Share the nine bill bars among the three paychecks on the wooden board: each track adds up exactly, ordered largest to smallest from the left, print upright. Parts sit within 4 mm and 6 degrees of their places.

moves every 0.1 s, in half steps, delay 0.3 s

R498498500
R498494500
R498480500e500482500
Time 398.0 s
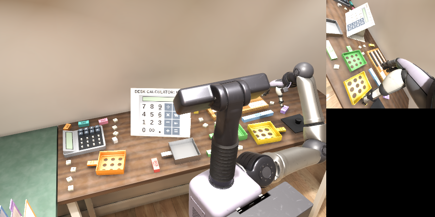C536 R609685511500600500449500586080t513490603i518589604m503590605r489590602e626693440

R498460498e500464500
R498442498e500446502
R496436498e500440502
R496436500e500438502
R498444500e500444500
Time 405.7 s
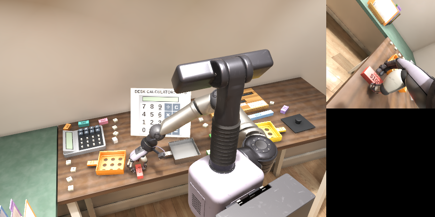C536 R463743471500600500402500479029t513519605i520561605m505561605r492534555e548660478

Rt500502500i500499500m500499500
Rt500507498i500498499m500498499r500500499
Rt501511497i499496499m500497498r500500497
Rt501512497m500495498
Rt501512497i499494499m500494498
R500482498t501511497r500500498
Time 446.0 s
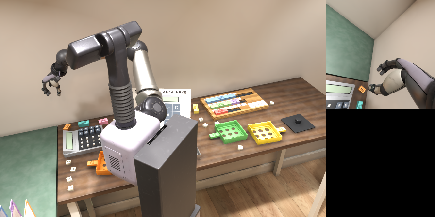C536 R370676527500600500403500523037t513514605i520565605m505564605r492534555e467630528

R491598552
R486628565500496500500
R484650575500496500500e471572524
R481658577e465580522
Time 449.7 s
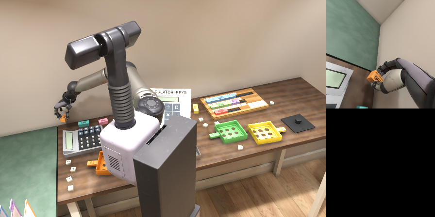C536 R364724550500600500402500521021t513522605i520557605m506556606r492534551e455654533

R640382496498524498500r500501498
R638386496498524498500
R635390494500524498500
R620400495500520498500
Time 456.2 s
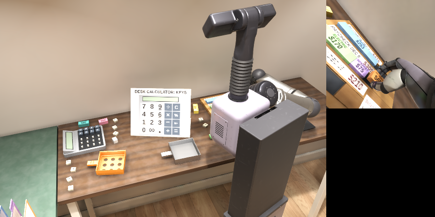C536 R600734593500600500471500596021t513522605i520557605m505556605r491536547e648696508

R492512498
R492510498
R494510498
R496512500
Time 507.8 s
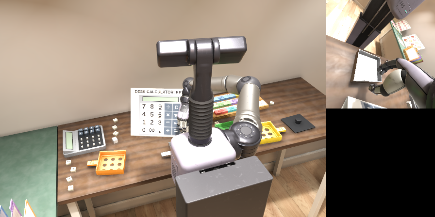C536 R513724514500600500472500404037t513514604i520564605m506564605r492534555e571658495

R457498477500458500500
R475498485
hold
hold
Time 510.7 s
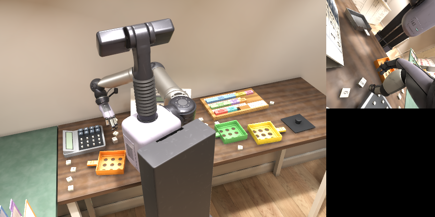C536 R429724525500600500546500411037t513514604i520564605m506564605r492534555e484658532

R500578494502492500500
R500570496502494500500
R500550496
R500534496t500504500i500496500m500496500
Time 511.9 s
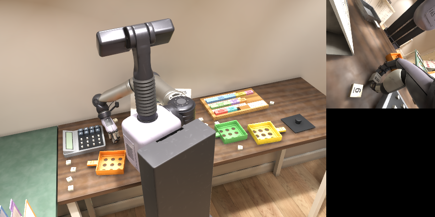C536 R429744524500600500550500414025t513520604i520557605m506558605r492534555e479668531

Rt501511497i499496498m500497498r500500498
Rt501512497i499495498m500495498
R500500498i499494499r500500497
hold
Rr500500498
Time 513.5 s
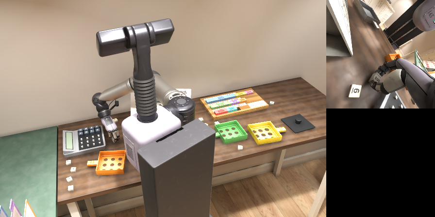C536 R429739524500600500550500413021t513522604i520556605m505557605r492534548e481665531

R572348500500540500500r499501499
R604368500500556498500
R632398502498570498500
R656432501498584500500
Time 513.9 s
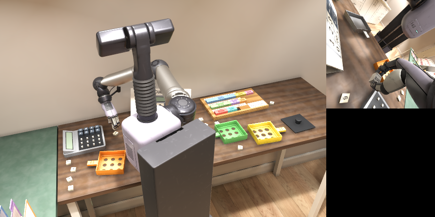C536 R435715525499600501540501408021t513522604i520556605m505557605r492535547e493652534

R668462500498592500500
R674482498498596500500
R674492498496596500500
R672498498496598500500
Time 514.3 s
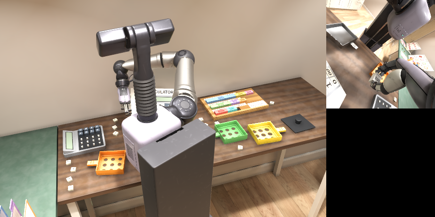C536 R454703526500600501505501400021t513522604i520556605m505557605r491536547e516646535

R672502504496598500500e675658350
R672504510498600500500e636660332
R671504522498600498500e594644331
R672504532498602496500
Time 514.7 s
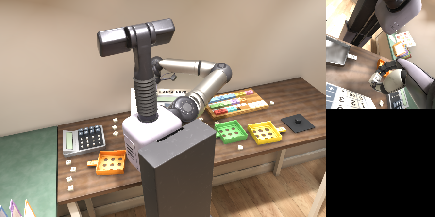C536 R486701526499600501449500414021t513522604i520556605m505557605r491536547e561664515

R672504542498602496500
R671504550498602498500
R669504560498602498500e518524401
R666502570498602498500
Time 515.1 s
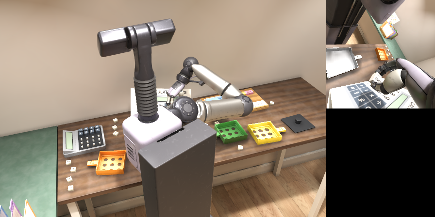C536 R509701530499600501415499447021t513522604i520556605m505557605r491536547e572681495

R662500580498600496500
R657500589498600496500
R653500595498598498500
R650500599500598498500e503484512
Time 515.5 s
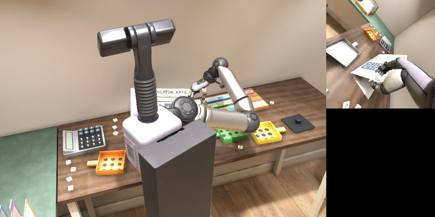C536 R538701541499600500400499507021t513522604i520556605m505557605r491536547e576688476

R649502599500598498500e503480522
R648504601500598496500e500480532
R643522596500596496500e500478536
R635548592500590496500e496486536
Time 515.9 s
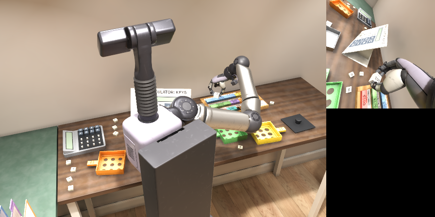C536 R562701555499600499417499556021t513522604i520556605m505557605r491536547e576685477

R616582579500578496500e494494532
R591614559500560496500e491510523
R562628540502542496500e491520516
R537626522502524496500e489528509
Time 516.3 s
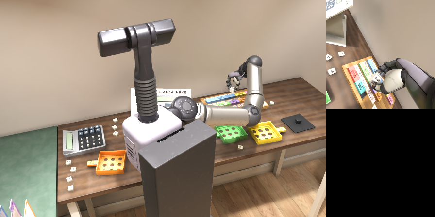C536 R583708570499600499454500589021t513522604i520556605m505557605r491536547e576683483

R519608511e490526507
R510586505500506498500e490522505
R504558500
R500532500
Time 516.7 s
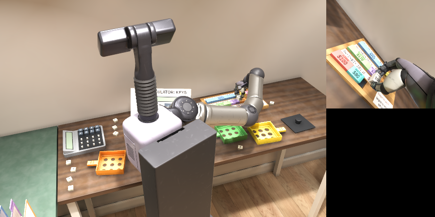C536 R591727575499600500470500595021t513522604i520556605m505557605r491536547e574686485

hold
hold
hold
hold
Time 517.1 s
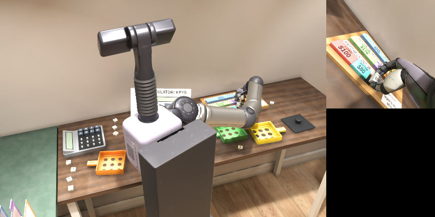C536 R592734575499600500471500596021t513522604i520556605m505557605r491536547e574688485

hold
hold
R496496500
hold
hold
R496498500
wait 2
R496506502500504502500
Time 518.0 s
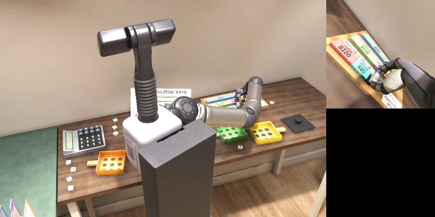C536 R592734575500600500471500596021t513522604i520556605m505557605r491536547e574688485

R494512504498506506500
R492516504498506506500
R492514502
R492512500
R492510498
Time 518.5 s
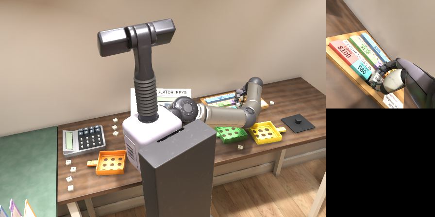C536 R591735576498600499473500596021t513522604i520556605m505557605r491536547e574688485

R494510498
R496512498
R498514498
R498514500
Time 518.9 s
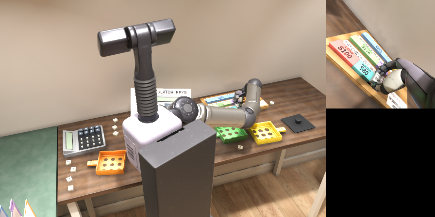C536 R590738576497600499474500597021t513522604i520556605m505557605r491536547e573689486

R498510500t500510498i499493498m500497500
hold
R496502500
hold
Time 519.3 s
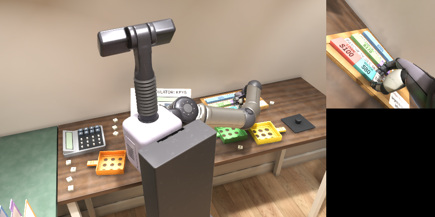C536 R591740576497600499474501597021t512522604i520556605m505557605r491536547e573690486

hold
R498500500t501508498i500496499
R498498500t500503500i500499500m500499500
R498496500t500499500i500501500m500501500
R498492500t500498500i500502500m500502500
R498468500t500497500i500503500m500504500
R496438502t500496500i500504500m500505500e506484498
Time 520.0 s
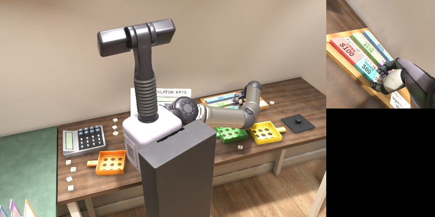C536 R590740576497600499474500597023t511520605i520556605m505557605r491536547e573690486

R496400508t501495500i500506500m500506500r500499504e506474500
R495376514i500505500m500504500r501498505e507464514
R495370522r501498506e504456526
R492382526r500499505e500458532
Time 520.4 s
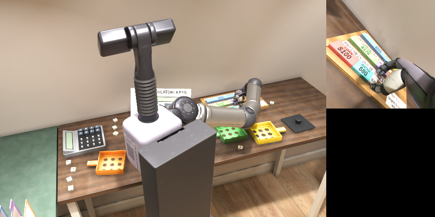C536 R590735576497600499474500597030t511517604i520560605m505561605r491536547e573688486

R493408524i500501500
R493432520r500500502
R495458512
Rr500500501
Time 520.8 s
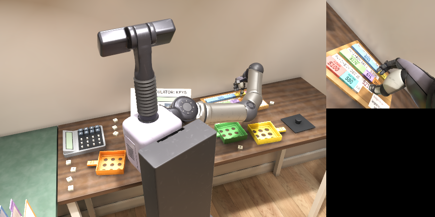C536 R590714580497600499474500597037t512514604i520564605m506564605r491533554e574681490

hold
hold
hold
hold
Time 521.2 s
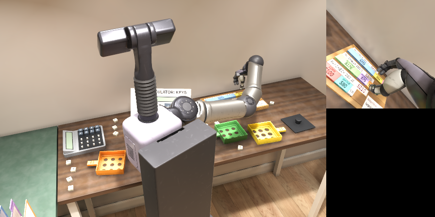C536 R590709581497600499474500597037t512514604i520564605m506564605r492533555e574679492

hold
hold
hold
hold
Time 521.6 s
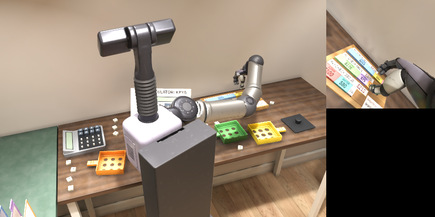C536 R590709581497600499474500597037t512514604i520564605m506564605r491534555e574679492

hold
hold
hold
hold
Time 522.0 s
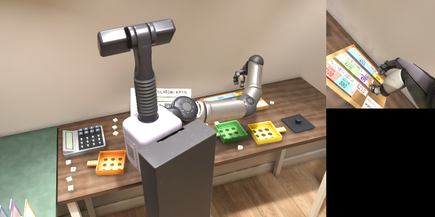C536 R590709581497600499474500597037t512514604i520564605m506564605r491534555e574679492

done
